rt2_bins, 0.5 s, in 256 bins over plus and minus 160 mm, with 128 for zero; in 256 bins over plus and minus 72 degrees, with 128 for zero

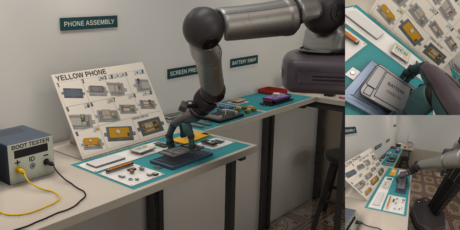R 481 -101 35, 2 -1 -100, 89 -45 2, 71, tips 15 2 124, 24 87 126, 6 88 126, -10 43 56, -22 42 51. Camera 58 1382 525, 28 -93 -24, -96 -29 0

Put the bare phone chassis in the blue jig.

0 125 129 117 128 128 125 107 128 128 128 128 128 128 128 128 128 128 128 128 128 128 128
